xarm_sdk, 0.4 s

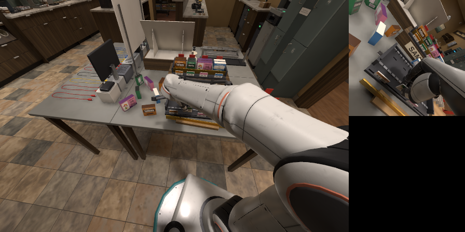R 485 324 64, 10 -28 -96, 96 28 2, 0, tips 21 56 176, 34 76 178, 9 77 178, -14 61 79, -31 60 72. Base. Camera 10 189 581, 58 26 -77, 41 -91 0
arm.set_servo_cartesian([484.7, 324.2, 63.6, 178.6, 17.1, 105.6])
arm.set_gripper_position(0)
arm.move_thumb(20.9, 56.3, 176.4)
arm.move_index(34.0, 75.7, 178.1)
arm.move_middle(9.4, 76.7, 177.6)
arm.move_ring(-14.1, 60.9, 79.0)
arm.move_little(-31.2, 59.6, 71.7)
base.move(0.0, 0.0, 0.0)

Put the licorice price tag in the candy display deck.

arm.set_servo_cartesian([484.0, 327.2, 46.9, 178.6, 16.6, 105.9])
arm.move_thumb(21.9, 64.3, 173.4)
arm.move_index(33.0, 71.7, 176.1)
arm.move_middle(8.4, 72.7, 175.6)
arm.move_ring(-14.3, 61.3, 78.6)
arm.move_little(-30.3, 58.8, 72.5)
